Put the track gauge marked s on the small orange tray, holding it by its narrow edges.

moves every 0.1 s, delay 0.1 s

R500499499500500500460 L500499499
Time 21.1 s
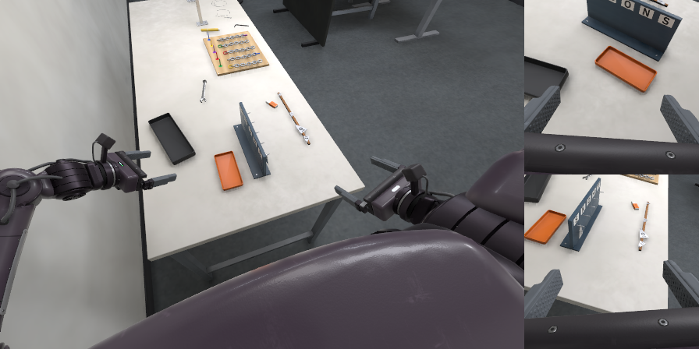C558 R556616326458548577579477557110e602521303 L426631341550561561576502435110e396601226

R498501501499501502460
R494505505496503505460e505497492
R492507508493504509500e506495487
R493507508491506512460e505494488
R493507507490507514463e503495493
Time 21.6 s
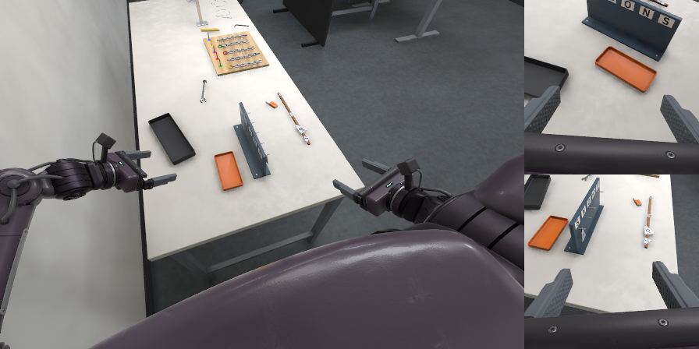C558 R554619329457549576583489554080e604520300 L426631342550561561576502435110e396601226

R493506507489507514500
R493506508489507513500
R493507509489507513500
R493507508489507513500
R493506508489507513500
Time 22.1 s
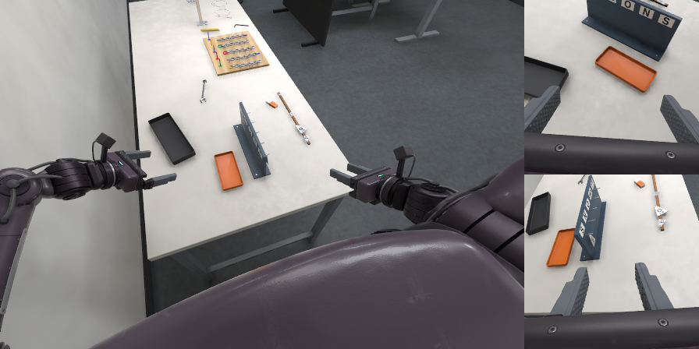C558 R550623334454553571588522541050e605518298 L426631342550561561576502435110e396601226

R492506509489507513500
R492507509488507513500
R493508510488507513500
R492507510488507513500
R492507511487507512500
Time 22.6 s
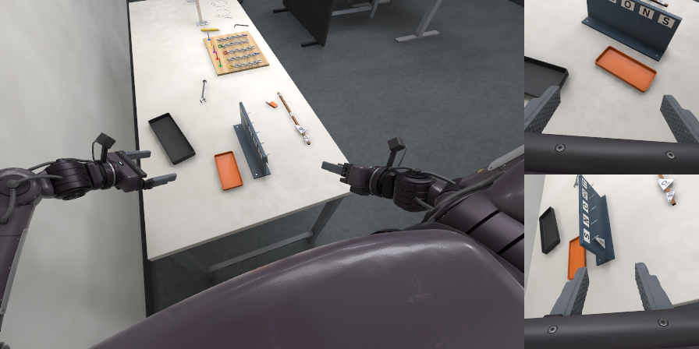C558 R546627340449556566583551521050e606518297 L426630341550561561576502435110e396601226

R492507511487507511500
R491507511487507512500
R491508511487507512500
R492508512487507511500
R491508512487507511500
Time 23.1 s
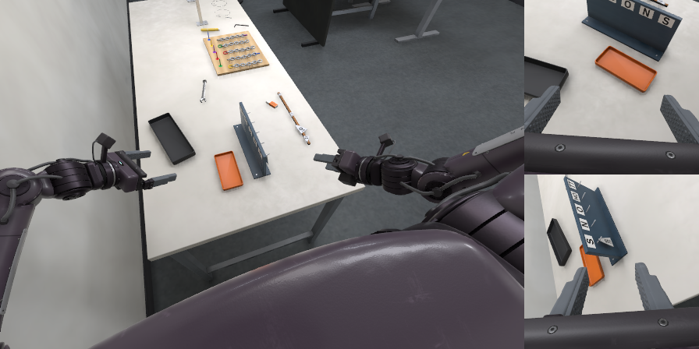C558 R541632347444559558571571496050e608521296 L426630341550561561576502435110e396601226

R491508513486507510500
R491508513486506510500
R490509513486506510500
R490509513485507509500
R491509513485507509500
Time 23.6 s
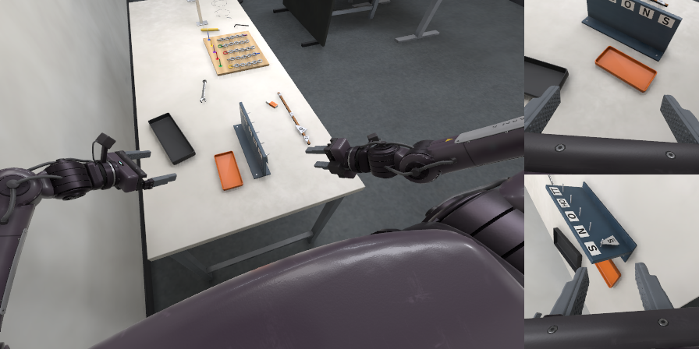C558 R536638355439562549553578467050e611530295 L426630341550561561576502435110e396601226

R490509514485506509500
R489510514484505508500
R489510514484505507500
R490510514484506507500
R489511514484506507500
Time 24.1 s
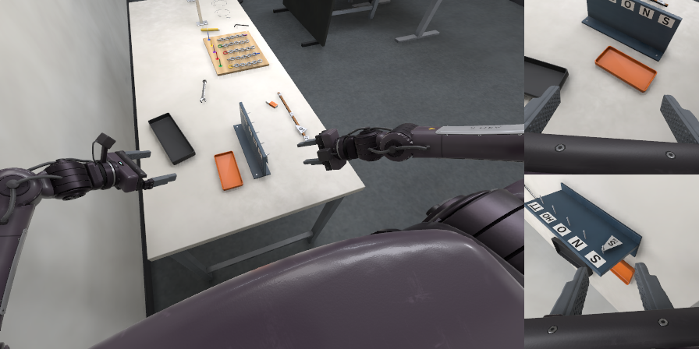C558 R530644363434566537536571439050e615549292 L426630341550561561576502435110e396601226

R488512514483504506500
R487512513482503505500
R486512513482503504500
R485514512482503503500
R485515512481501502500
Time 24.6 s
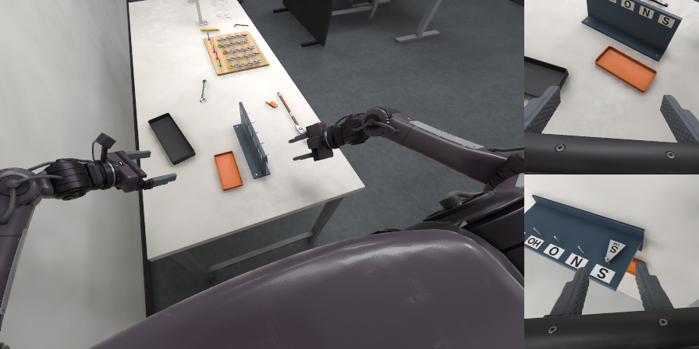C558 R523651372429568520524550417050e607576293 L426630341550561561576502435110e396601226

R485515511481500501500
R485514509482499500500
R484515505482497499500
R486513502485497499500
R490509500490497498500
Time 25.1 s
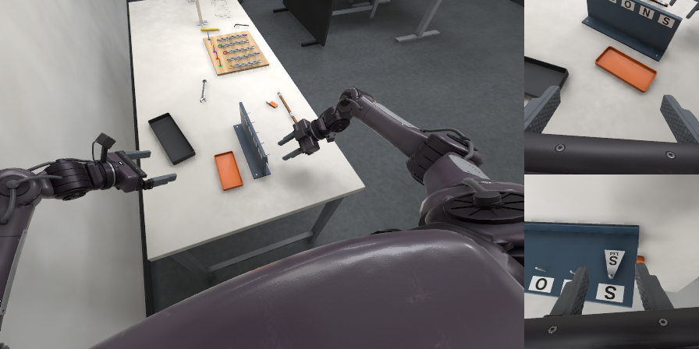C558 R514660377428569494525518405050e584585311 L426630341550561561576502435110e396601226

R493508496492497498500e460487525
R491512490491496499500e450485525
R494507496493497498500e440484523
R496499508498498497500e453486515
R495500505499498497500e478491507
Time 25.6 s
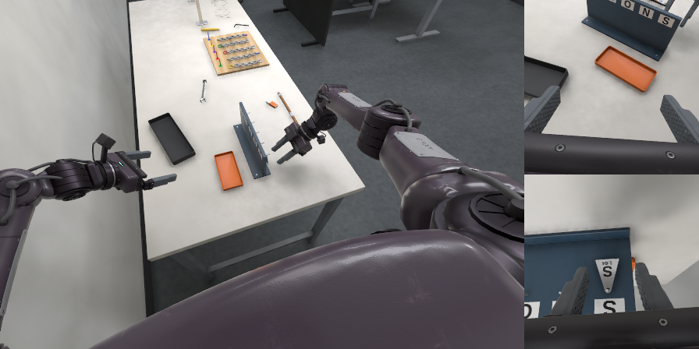C558 R510665377431569479531503405050e559579324 L426631341550561561576502435110e396601226

R497504494497498498500e494497502
Re498500500
L501499498
hold
R500500497
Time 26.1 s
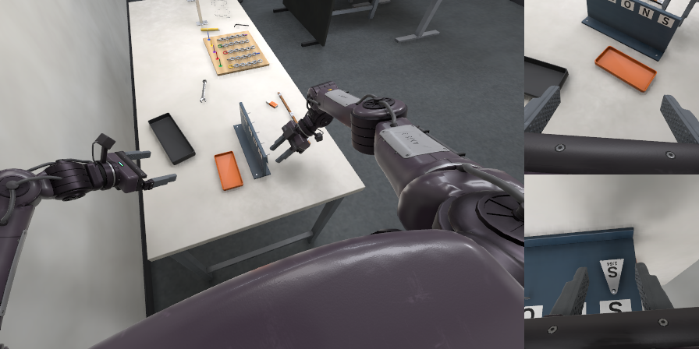C558 R509666377433570476533500406050e554576326 L426630341550561561576502435110e396601225

hold
R499500496500499500494
R495505495
R491510493
R489513492
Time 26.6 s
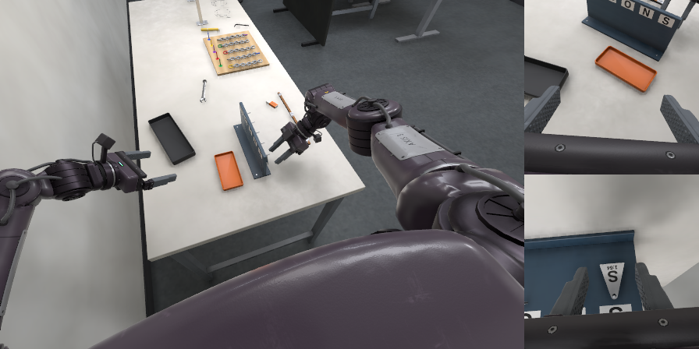C558 R508668377433570475534500406050e553577326 L426631341550561561576502435110e396601225

R490513493
R491510494
R493506495
R497503496
R499501497
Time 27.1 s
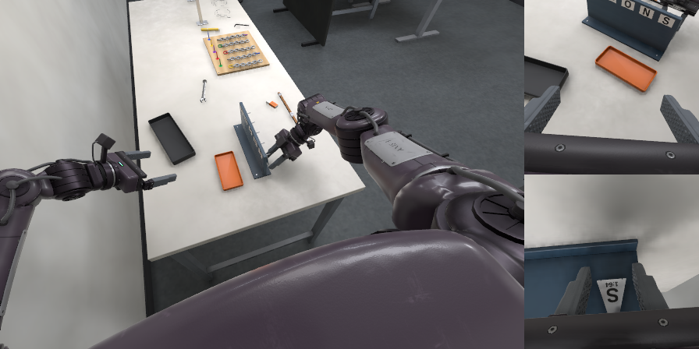C558 R503674375433570475534500406044e549581324 L427631341550561561576502435110e396601225

R500499497
hold
R500498497500500499482
hold
hold
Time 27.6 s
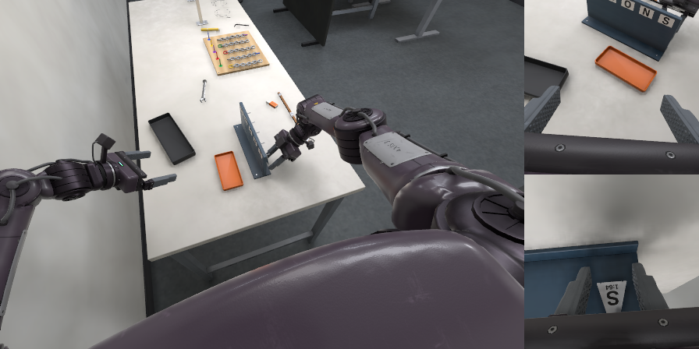C558 R503675375433570475534500406044e548581324 L426631341550561561576502435110e396601225

hold
hold
hold
R500498497500500500492
hold
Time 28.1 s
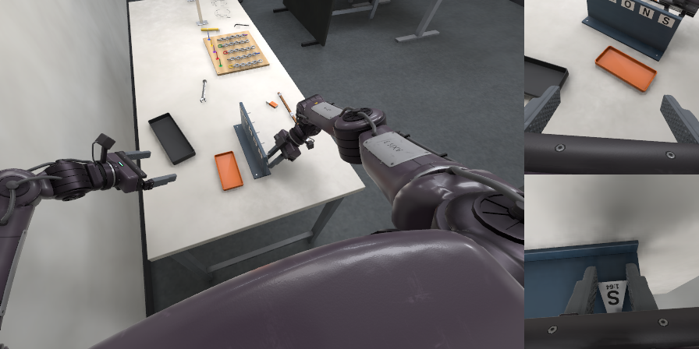C558 R503675375434570475534499406031e548581324 L426631341550561561576502435110e396601225

hold
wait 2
R502498498
R504497498
R506497499
R508497500
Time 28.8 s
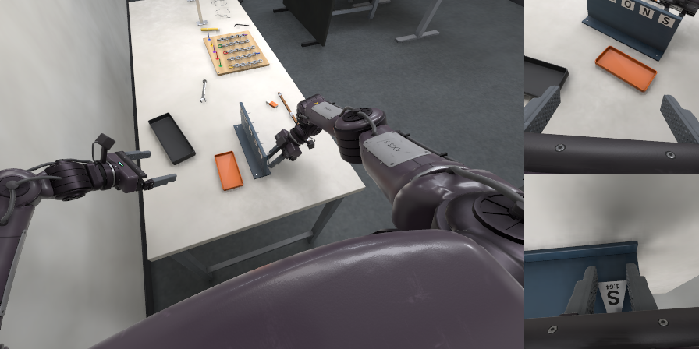C558 R504674375434570475534499406031e548581324 L427631341550561561576502435110e396601225

R510496501
R511495501501500501500
R511491501503500501500
R511487501505499502500
R510483501510497503500e530492501
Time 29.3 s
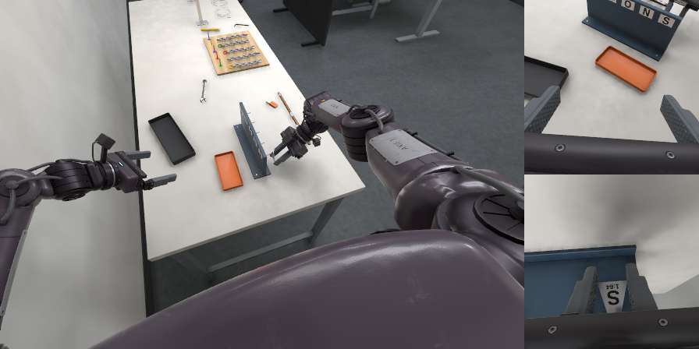C558 R509672377433570477535503406031e551580324 L427631341550561561576502435110e396601225

R508480500514495504500e547494495
R507477502517494505500e554497488
R505476502518494504500e548498485
R501476502518495503500
R498476502518495502500
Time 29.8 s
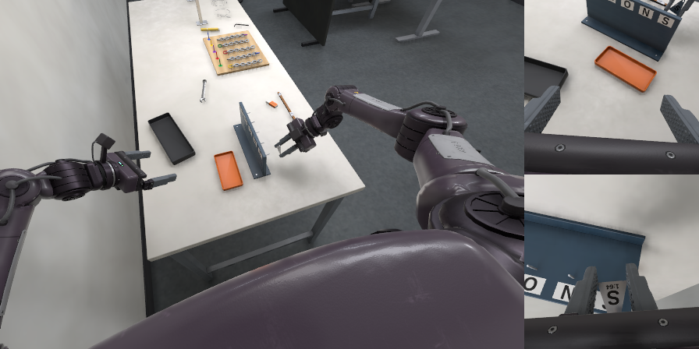C558 R513661380429570491542531415031e576577320 L426630341550561561576502435110e395601225

R495477501518495502500
R493477501518495501500
R491478501518495499500
R489479501518495498500
R486481500518495498500
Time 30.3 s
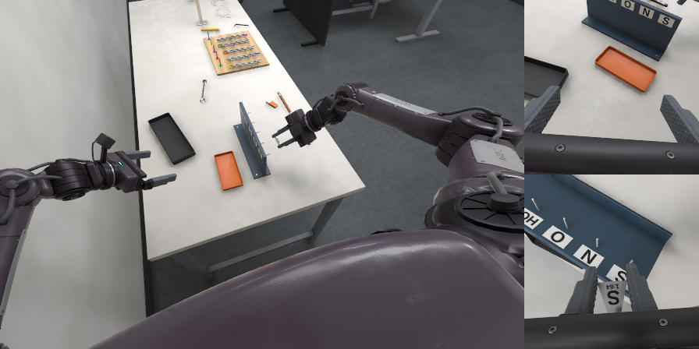C558 R510649381429570508549558435031e592573312 L426630341550561561576502435110e396601226

R484483499518495497500
R481485499518495496500
R480486499518495495500
R478489498517495494500
R477491498517495494500
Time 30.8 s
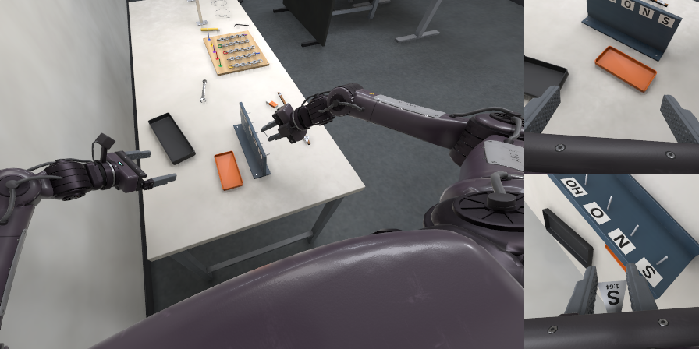C558 R500641382433569525559571463031e596571310 L426630341550561561576502435110e396601226

R476494497517495493500
R475496497517495492500
R475499497516495491500
R475502496515495490500
R476505496515496489500
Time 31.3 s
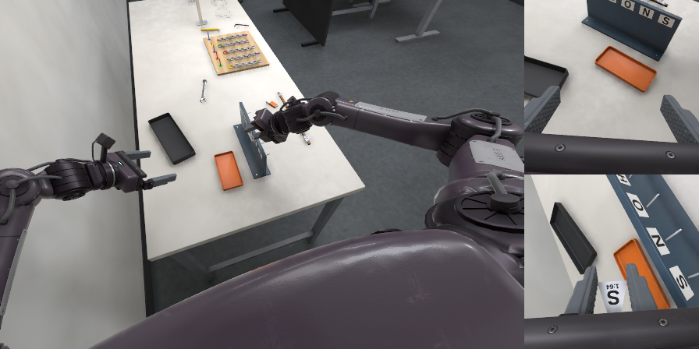C558 R487639381440569541572568492031e592573312 L426630341550561561576502435110e396601226

R476508495515496489500
R477511496514495488500
R479513496513495487500
R480516496513495487500
R482519495512496486500
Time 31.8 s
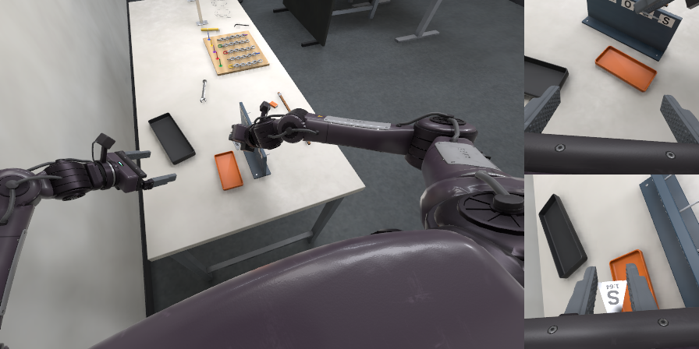C558 R474645379451569554586549515031e581579317 L426630341550561561576502435110e396601226

R484521495511496486500
R485522496511495485500
R488524496510495485500
R490527496509495485500
R492532496508495484500
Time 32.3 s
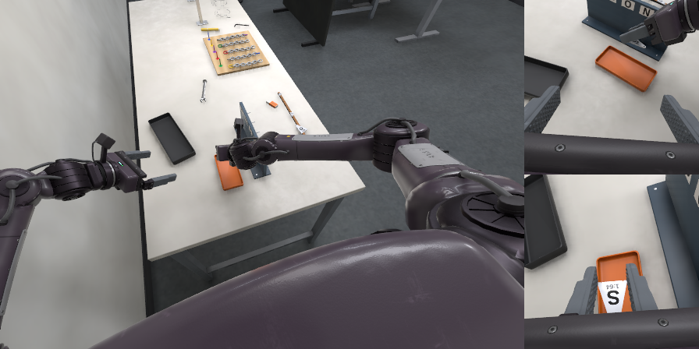C558 R466659377465568564593519530031e567584320 L427630341550561561576502435110e396601226

R493535496507496485500
R495531497505498491500
R498523497502499497500
R501512498
R502503499
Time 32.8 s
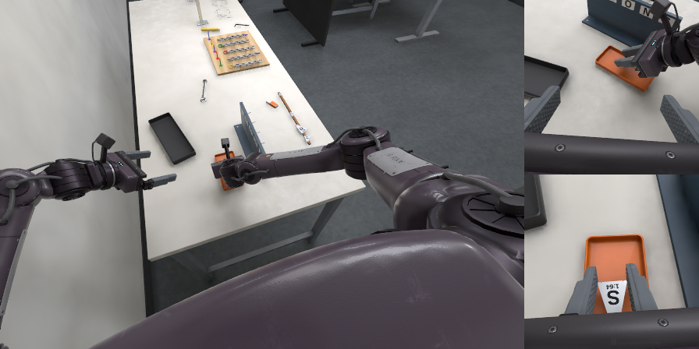C558 R463675376474568569593499536031e553589319 L427630341550561561576502435110e396601226

hold
hold
hold
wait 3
R501498498
hold
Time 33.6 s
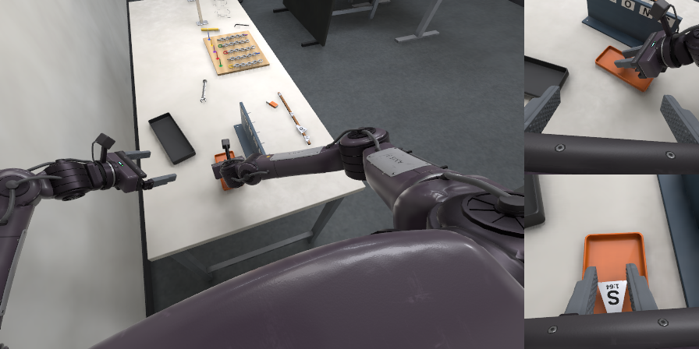C558 R463675376474568568593500536031e552589319 L427630341550561561576502435110e396601226

R501499499
hold
R501502499
R502507499
R502510500
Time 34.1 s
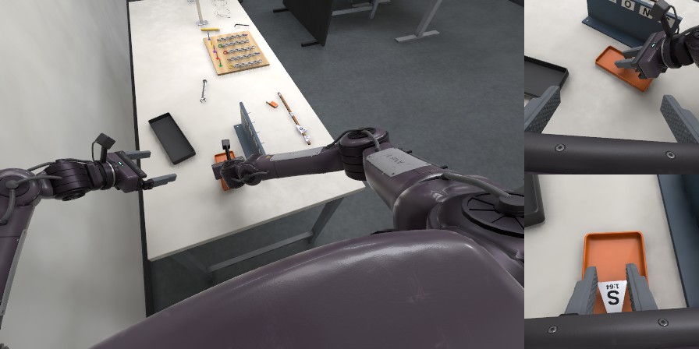C558 R463676376474568568593500536031e552589319 L427630341550561561576502435110e396601226

R501511500
R501510499
R501507498
R501503499
hold
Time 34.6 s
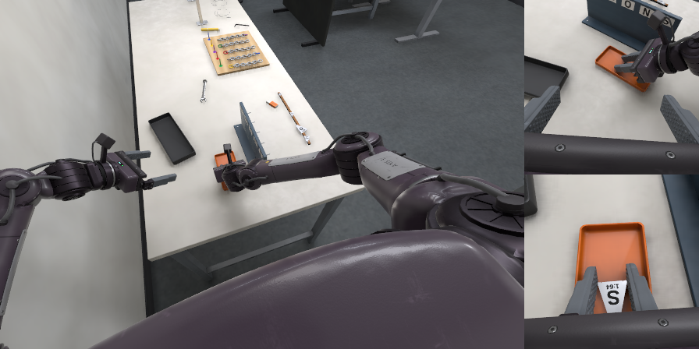C558 R463680376473568569593500536031e550591318 L427630341550561561576502435110e396601226

hold
hold
R501500500500500500500
hold
hold
hold
R501499499
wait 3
R501499499500500500510
R501499500500500500509
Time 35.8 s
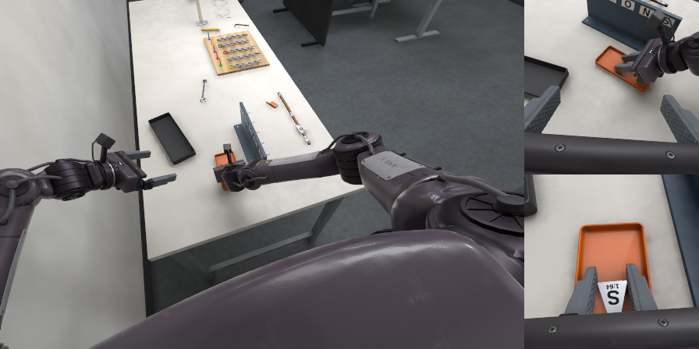C558 R463680376473567569593500536031e550591318 L427630341550561561576502435110e396601226

hold
hold
R500499499
R500496498
R501492498499500500500
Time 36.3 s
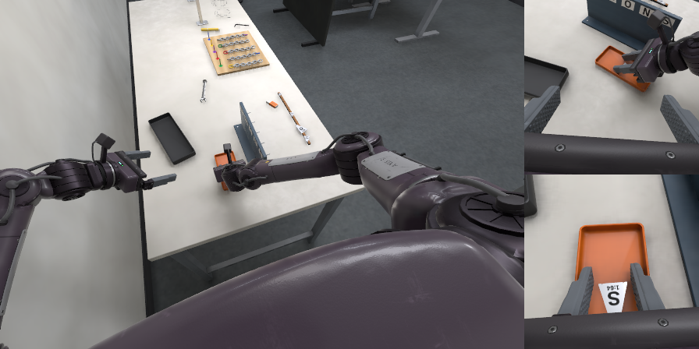C558 R463680376474568569593500536040e550591318 L427630341550561561576502435110e396601226

R503483496
R505472491500500499520
R506464487
R506460486
R505465488
